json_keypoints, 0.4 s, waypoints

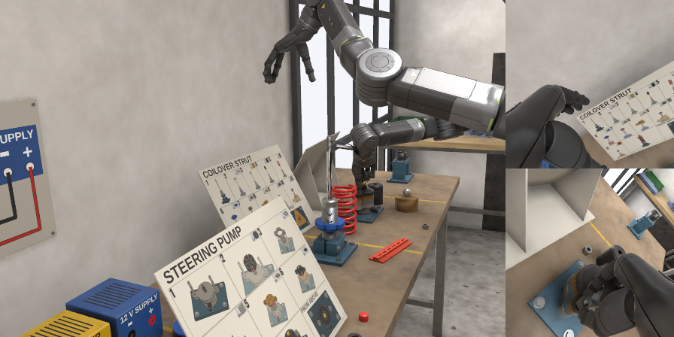R 526 -281 107, 0 0 -100, 29 -96 0, 5, tips 13 33 124, 16 61 126, 6 44 71, -10 40 63, -21 39 57. L 615 48 501, 0 0 -100, -100 0 0, 96, tips 15 12 123, 21 -106 124, 4 -106 125, -13 -107 122, -28 -104 102. Base. Camera 78 1254 567, 47 -85 -23, -88 -48 -5
{"right": {"points": [526.1, -281.2, 226.9, 522.4, -269.2, 107.0, 529.6, -292.8, 106.9], "thumb": [12.9, 32.5, 123.9], "index": [16.2, 61.0, 125.6], "middle": [6.3, 43.6, 71.0], "ring": [-9.9, 39.7, 62.6], "little": [-21.3, 39.3, 56.8]}, "left": {"points": [615.5, 47.6, 620.7, 557.2, 47.6, 500.8, 673.2, 47.9, 500.6], "thumb": [15.1, 12.0, 123.1], "index": [21.1, -105.7, 124.2], "middle": [4.0, -106.2, 125.3], "ring": [-12.5, -106.9, 121.5], "little": [-28.1, -104.4, 102.2]}, "base": [0.0, 0.0, 0.000]}

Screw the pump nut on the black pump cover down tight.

{"right": {"points": [526.2, -281.7, 226.7, 515.8, -270.2, 106.8, 535.6, -293.1, 106.7], "thumb": [14.1, 28.2, 124.1], "index": [14.9, 65.1, 125.7], "middle": [6.3, 43.6, 71.6], "ring": [-10.0, 39.8, 63.1], "little": [-21.0, 39.3, 57.4]}, "left": {"points": [614.4, 47.0, 621.3, 556.2, 47.0, 501.4, 672.2, 47.2, 501.2]}}
